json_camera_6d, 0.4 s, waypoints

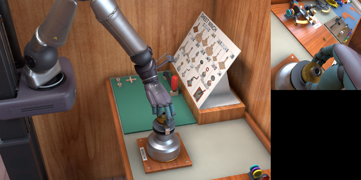R 102 94 1188, 6 81 58, 48 48 -73, 41, tips 15 18 124, 24 74 125, 6 74 125, -10 43 56, -22 42 51. Base. Camera 954, -3 -82 -57
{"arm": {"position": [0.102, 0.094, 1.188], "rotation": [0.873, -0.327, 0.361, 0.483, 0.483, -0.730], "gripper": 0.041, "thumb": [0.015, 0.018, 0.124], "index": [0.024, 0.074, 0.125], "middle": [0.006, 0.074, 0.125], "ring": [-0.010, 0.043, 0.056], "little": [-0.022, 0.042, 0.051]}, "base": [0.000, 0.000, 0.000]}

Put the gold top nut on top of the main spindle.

{"arm": {"position": [0.101, 0.094, 1.193], "rotation": [0.876, 0.234, -0.421, -0.479, 0.516, -0.710], "gripper": 0.026, "thumb": [0.019, 0.041, 0.119], "index": [0.023, 0.063, 0.123], "middle": [0.006, 0.063, 0.122], "ring": [-0.010, 0.043, 0.056], "little": [-0.021, 0.041, 0.051]}, "base": [0.000, 0.000, 0.000]}
